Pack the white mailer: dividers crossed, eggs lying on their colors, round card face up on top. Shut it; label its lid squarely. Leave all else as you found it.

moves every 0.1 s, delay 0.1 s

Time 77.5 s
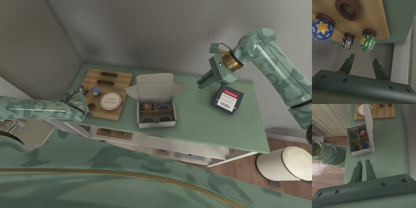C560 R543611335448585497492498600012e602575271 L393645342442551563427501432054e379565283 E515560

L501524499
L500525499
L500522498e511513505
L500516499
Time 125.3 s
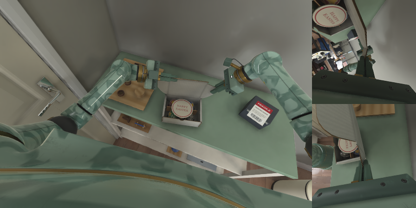C560 R564631342451586510516497599002e603581265 L523610342598520504511434574002e426604282 E515560

L501510493535501495500
L501511494534501495500
L501512495534501495500e523508480
L501512496535501495500e525506485
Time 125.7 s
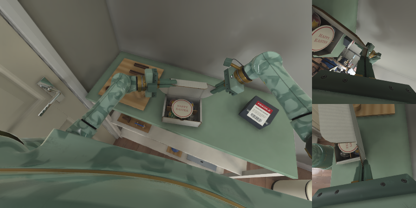C560 R564631342451586510516497599002e603581265 L523614340599508512504405531002e432609271 E515560

L502512498534501495500e523504492
L502511499532501496500e521502498
L502510499526501497500
L502507499518501498500
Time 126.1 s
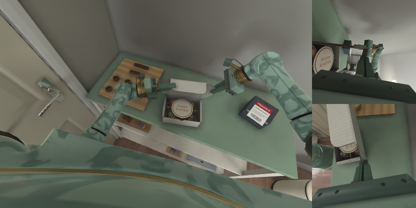C560 R564631342451586510516497599002e603581265 L522618340599494513496402481002e442611266 E515560

L502505499510502499500
L502503498504502500500
hold
hold
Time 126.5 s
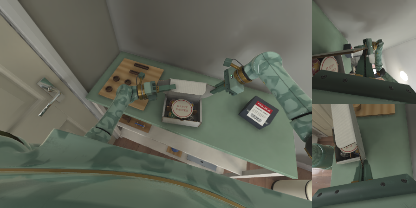C560 R564632342451586510516498599002e603581265 L523620340599489512494407463002e445611267 E515560

L502502498499501500540
L502502498499501500540
L502501498499502500540
L501499499500501500519
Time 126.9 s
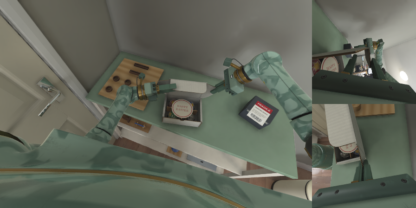C560 R564631342451587510516498599002e603581265 L523620340599489512494407463042e445611267 E515560

hold
hold
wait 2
L499500499
L492501499
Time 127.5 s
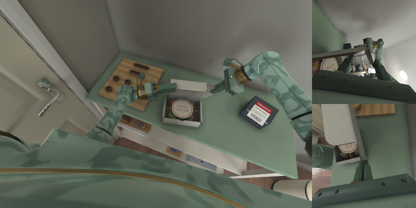C560 R564631342451587510516498599002e603581265 L523620340599489511494407463060e445611267 E515560

L483502498500501501500
L474501498503502505500
L468500497508504509500
L470498498513506516500
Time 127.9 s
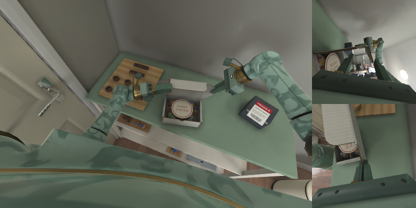C560 R564631342451587509516498599002e603581265 L517621339599492509496408462060e440611266 E515560

L475496500517509522500
L479495501520511525500
L480495502521511526500e473487521
L481496504521512526500e478486523
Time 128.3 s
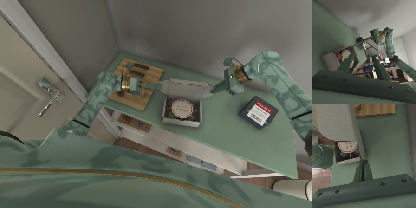C560 R564631342451587509516498599002e603581265 L506620339598521499516421441060e426608272 E515560

L484496505521513524500
L490497509521517521500
L496500511521520519500
L501501514521522518500
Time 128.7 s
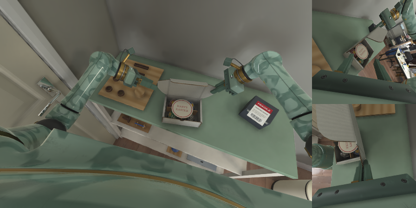C560 R564631342451587509516498599002e603581265 L499618341583555493525452416060e419601283 E515560

L502501515521523517500
L503501515520523515500
L502501514519521514500e518488521
L501501511514516511500
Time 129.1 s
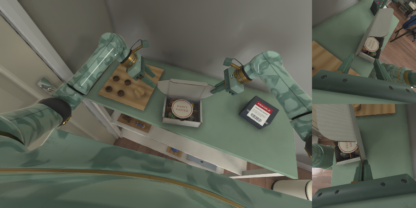C560 R564631342451587509516498599002e603581265 L500619347563577489501485401060e423594296 E515560

L501500507509510507500
L500500503505504504500
hold
L500500499500500500500
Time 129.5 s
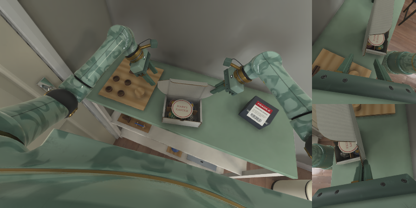C560 R564632342451586509516498599002e603581265 L500620351552585492485500401060e427591301 E515560

hold
L501500499500500500460
L502500499500500500460
L503502499500500500470
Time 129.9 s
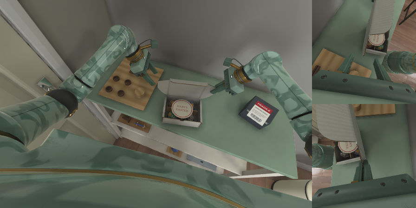C560 R564631342451587509516498599002e603581265 L501620351552585492485500401045e427591301 E515560

L505505499
L507508499501500500500
L509511499
L511515498501500500500
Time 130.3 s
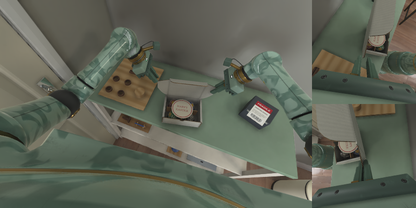C560 R564631342451587509516498599002e603581265 L503622351552585493485500401015e429592300 E515560

L512519498
L512520498
L509516498
L506510498
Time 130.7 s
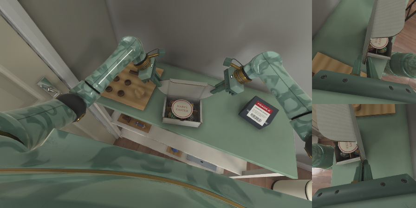C560 R564631342451587509516498599002e603581265 L508630350552585493485501401015e434595299 E515560

L503504499
hold
hold
hold
L500500499500500500496
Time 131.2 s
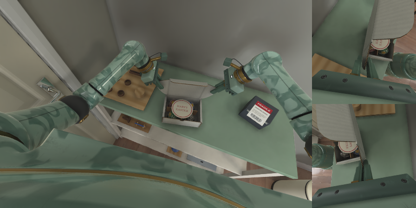C560 R564631342451587509516498599002e603581265 L510633350552585493485501401015e435595298 E515560

hold
L500499499500500500496
L499499500500500500497
L499499500500500500497
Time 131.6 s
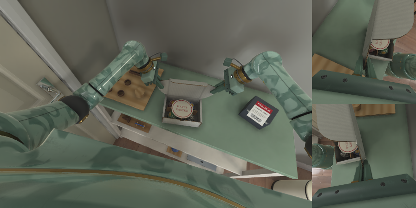C560 R564631342451587509516498599002e603581265 L510633350552585493485501401007e435595298 E515560

hold
L500500500500500500497
hold
hold
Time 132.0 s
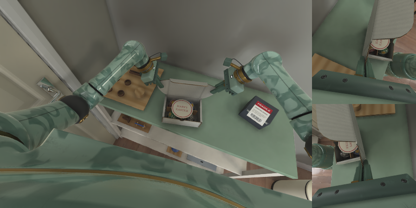C560 R564631342451587509516498599002e603581265 L509633350552585493485501401002e435595298 E515560

L500500499501499500506
hold
L500500500500500500500
hold
hold
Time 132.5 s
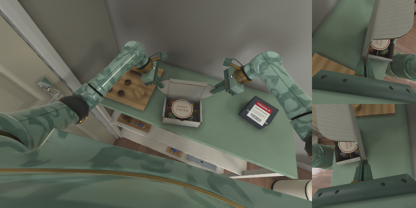C560 R564631342451587509516498599002e603581265 L509633350552585494486501401002e435595298 E515560

hold
R499499499500503501500 L500500498501497500500
R499499498500508501500 L500499497500494500500
R498499495500514500500 L500500495500489500500
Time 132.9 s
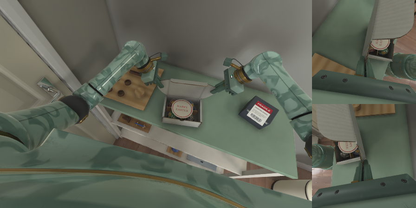C560 R564632342451586510517498598002e603581264 L509633350552585495487501401002e435596297 E515560

R497499493501519500500 L500500494500484499500e495512484
R496500492501522500500 L501500492500480500500
R496500492500524501500 L502500492500478500500
R495501494500525500500 L502500492500478500500
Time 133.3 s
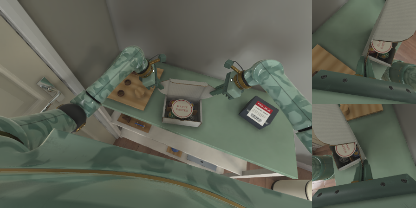C560 R563631340455586524542497591002e608584256 L509632348552585506509502400002e433600292 E515560

R494501494500524500500 L503500493500478500500
R494501494499523500500 L504500492500478500500
R494501495499521500500 L504500492499478500500e512511481
R495501496500516499500 L505500493500480500500
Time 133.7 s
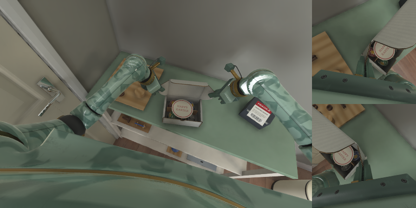C560 R561631337465585539572498569002e610587249 L510632345548585523541501409002e433604284 E515560

R496501498500510499500 L505500494500482500500
L505500495500487500500
L504500497499492500500
hold
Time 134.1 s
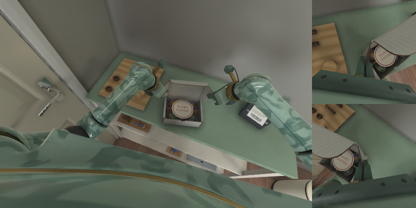C560 R560631336472585545583498556002e609589247 L511632343541584535564501423002e438608277 E515560

L502500499500499500500
hold
hold
hold
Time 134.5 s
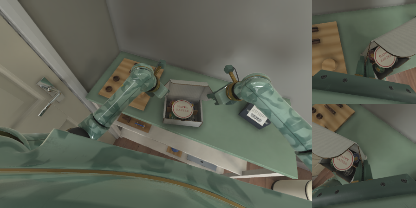C560 R560631336472585545583498556002e609589247 L511632342539584536567500426002e439608276 E515560

Le495497507
Le489493514
R499501499499500500500 Le487492515
R498501499499502500500 L502500499500498500500
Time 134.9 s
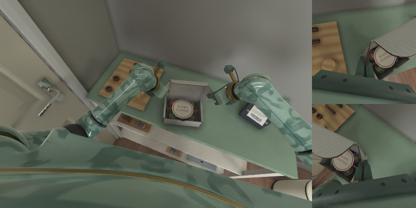C560 R560631336472585545583498556002e609589247 L511632342539585536567500426002e436607279 E515560

R497501498499506499500 L503500498500494500500
R496501498500511499500e491509498 L504500497500489500500
R495501497500515499500 L505500496500484500500
R494502497499519499500 L506500495500481500500
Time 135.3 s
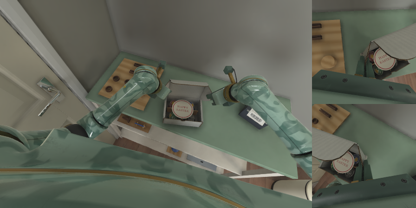C560 R559631336478585548590498544002e608590246 L512632342535584541576500435002e437607278 E515560

R493502498499521499500 L507500495499479500500
R492502498499521499500 L508500496499479500500
R492502499499520499500 L508500496499479500500
R492502500500519499500 L508500496500480500500e527500490
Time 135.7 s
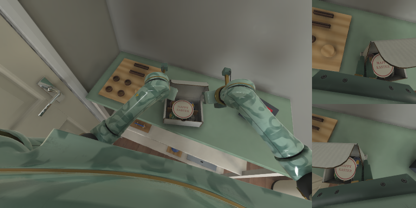C560 R557631335493585553599499514002e601596246 L514632340521585549593499462002e448610272 E515560

R492502500500518499500 L508500496500483500500
R494502500499513499500 L507500498499488500500
R496502500499507499500 L505500499499492500500
R497502500 L504500499
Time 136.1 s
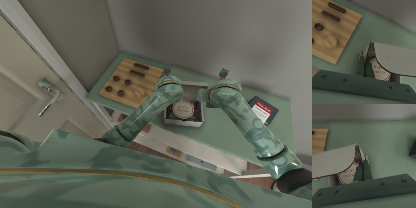C560 R555631335506584553599500489002e592600247 L516632340508585553599499486002e458609268 E515560

R498502500499500499500
hold
hold
hold
R499504498502499499500 L502501497502501500500
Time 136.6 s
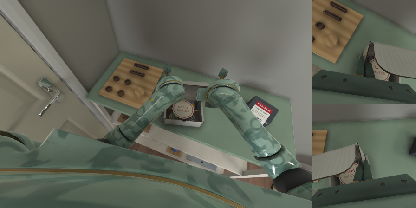C560 R554631335507584553599500487002e591601247 L517632340507585553599499488002e459609267 E515560

R499506495506499498500 L501503495506501499500
R499509492512498497500 L500506492512501498500
R499511489516498495500 L498508490517501498500
R499514488519499495500 L498511488520501498500
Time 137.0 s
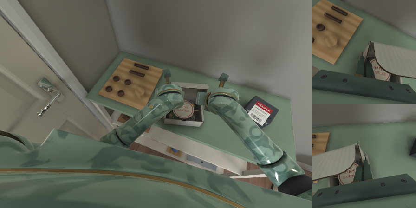C560 R554632333508578562599500487002e593602242 L516633338509578562599499488002e453611265 E515560

R500516488521499494500 L498513488522501497500
R500517489521499493500 L498515488522501497500e475501495
R500517490521500493500 L498515489522501497500e482500497
R500517492519500494500 L498516490520501497500e490501496
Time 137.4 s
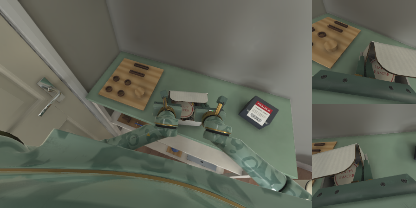C560 R553636329509552585599500489002e596604227 L516638334512553584599499487002e441612262 E515560

R501516493517500494500 L499515491518500497500e497501495
R501514495512500495500 L499512493513500498500
R501510497506501496500 L500509495507501499500
R500506499502501497500 L500506496502501499500
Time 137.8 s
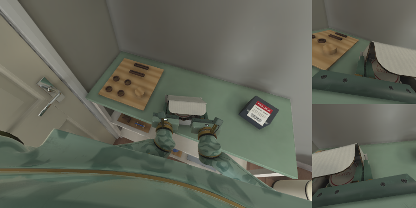C560 R553642325510525596600499490002e593606220 L515643331514525596599499486002e439612261 E515560

hold
hold
hold
L500503497498500500516
hold
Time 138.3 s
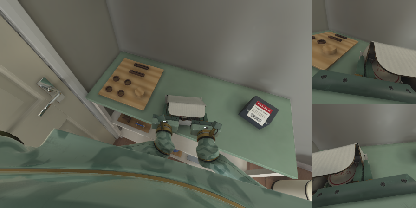C560 R553642325510521597599498490002e592606219 L515644330514522597599499486002e439612261 E515560

hold
R501502501
R501502501499501499500 L499499497
L498497490
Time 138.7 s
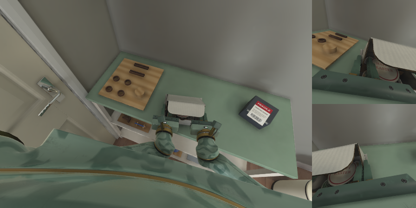C560 R553643325511522597599498490002e592606220 L515644330514523596599499486018e439612261 E515560

L497495480
L495493471
L493493470499501500500
L491494478497501500500
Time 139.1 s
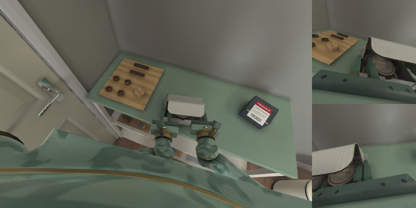C560 R553643325511522597599498489002e592606220 L514642322514524596599499486018e437613255 E515560

L486494491491502501500
L479494502483505501500e467494506
L476492509477510501500e459489518
L478489513475515502500e457485528
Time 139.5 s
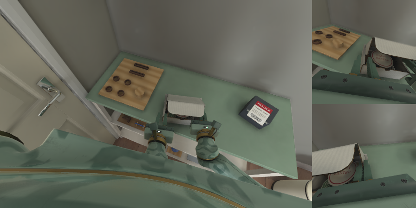C560 R553643325511522597599498489002e592606220 L508640316518537591598497482018e427611252 E515560

L485485515476520503500e460479540
L492483516477525504500e463472553
L498482519481529503500
L503481521486531502500
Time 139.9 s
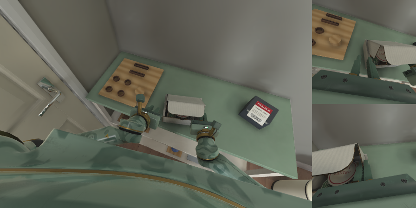C560 R553643325511522597599498489002e592606220 L501634322538566565589491456018e410603269 E515560

L509481523491532501500
L514481525495533499500
L520483525499532497500
L527487523502529497500
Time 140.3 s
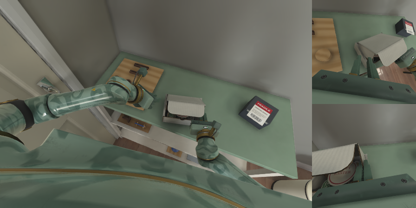C560 R553643325511522597599498489002e592606220 L504626330560574531559484421018e402586292 E515560

L536493517505524497500
L544499510508519498500
L545505503508513499500
L539509497507508500500
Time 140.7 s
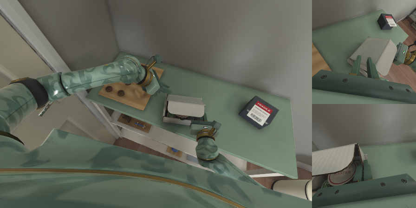C560 R553643325511522597599498489002e592606220 L519623337571570512527489404018e412581304 E515560

L529511493506503501500
L518512489505500502500
L509511489503498502500
L503508492
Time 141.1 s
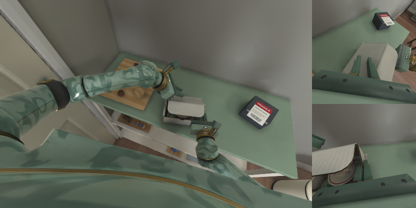C560 R553643325511522597599498489002e592606220 L532627334571569513520498402018e424586305 E515560

L501504496
hold
hold
R501502501499501499516 L500501499
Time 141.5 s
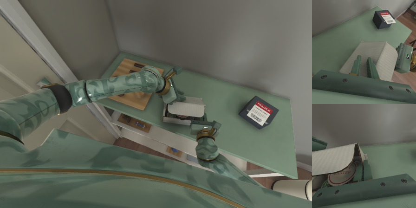C560 R553643325511522597599498489002e592606220 L533629332570570515521499402018e425588303 E515560

hold
hold
R501500500499500499500
R500499495
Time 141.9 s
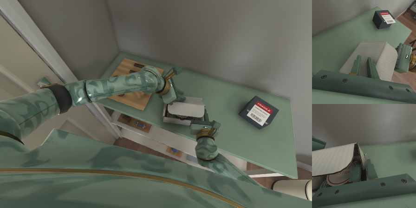C560 R553643325512523597599497489018e592607220 L533629332570570515521499402018e425588303 E515560

R498497488
R497495479e507497486
R497492470e509496480
R499492469500498500500e512493478
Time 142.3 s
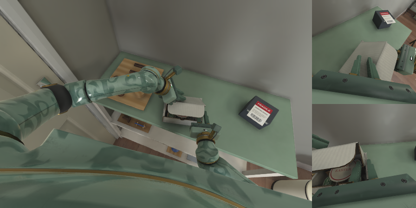C560 R553642320512523597599496489018e593606216 L533629332570570515521499402018e425588303 E515560

R504493475500496500500e517489483
R511491484499491500500
R518488490496484500500
R519482493490479499500
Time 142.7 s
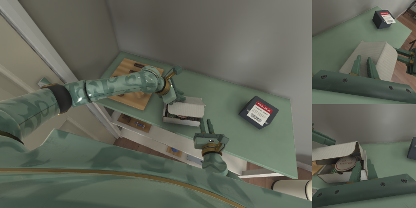C560 R554639309505524597600496496018e602601209 L533629332570570515521499402018e425588303 E515560

R513474494482477497500
R505470496478478495500e552441528
R499471497477480495500e539445534
R492475499479484495500e524458534
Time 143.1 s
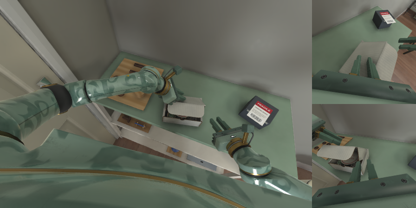C560 R559629307477546586596495528018e624579215 L533629332570570515521499402018e424588303 E515560

R481482503483488496500e508479536
R472489507487491496500e497497540
R465494511490493496500
R463497512492495496500
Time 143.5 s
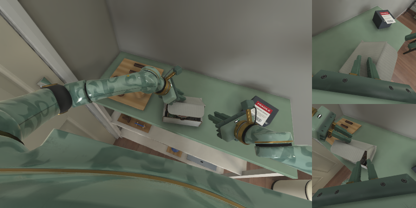C560 R553622307467567566588498547018e630569230 L533629332570570515521499402018e425588303 E515560

R463498512494496497500
R468498511495497497500
R477499508496498498500
R486499504498499499500
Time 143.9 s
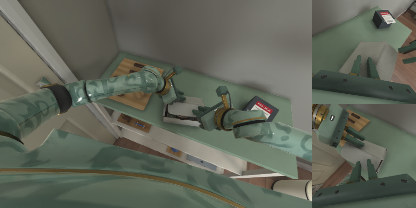C560 R538621312467575557585498552018e621575247 L533629332570570515521499402018e425588303 E515560

R494499501
hold
hold
R497503500500500500482
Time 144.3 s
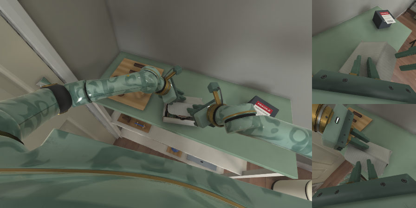C560 R534620313467576556585498553018e618576251 L533629332570570515521499402018e424588303 E515560

R494507501499500501500
R490510501 L500500501500501501500
R489513501500500501500 L501499503499501502500
R490514500 L504499512498503507500
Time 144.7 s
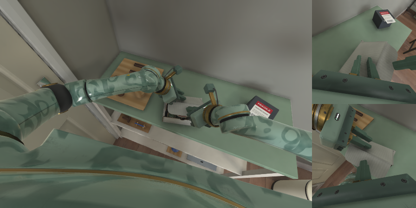C560 R531624314466576555585499553000e616578252 L533629332570571514521499402018e425588304 E515560

R494513500 L507501523498505511500
R497511499 L509509534498507515500
R500509499 L510517540497509517500
R500508499 L509523538498509516500
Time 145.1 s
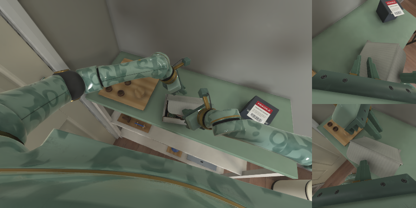C560 R529629314466576555585499553000e613582252 L536632344557582506512499401018e435582311 E515560

R500508499e500499500 L507527531499507513500
R500508499e500499500 L503533517499504509500
R500509499 L500535504
R500511499 L498531496
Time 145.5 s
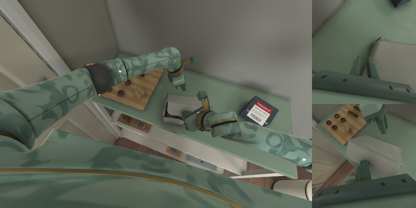C560 R529633314466576555585500553000e613582251 L539645354543590499503497400018e457576313 E515560

R500511501 L498522493
R501512504 L498512494
R501511506 L499504495
R501509506 L499500497
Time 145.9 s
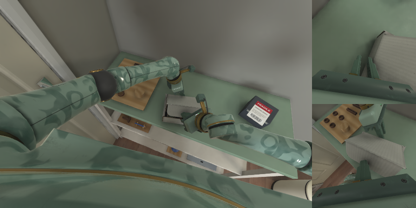C560 R529637315465576555585500553000e612584251 L538653352543590500504498400018e460580310 E515560

R501507505
hold
hold
hold
